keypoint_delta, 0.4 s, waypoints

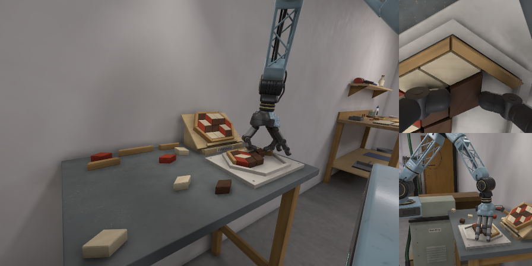R 281 250 754, 0 100 2, 99 0 11, 30, tips 0 -28 158, 30 107 170, 0 25 160, -30 113 166. Base. Camera 295, 2 24 97, 100 -7 0

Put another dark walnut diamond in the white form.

R500500500495500499504500500t500499500i500499500m500501500r500500501 B500500500
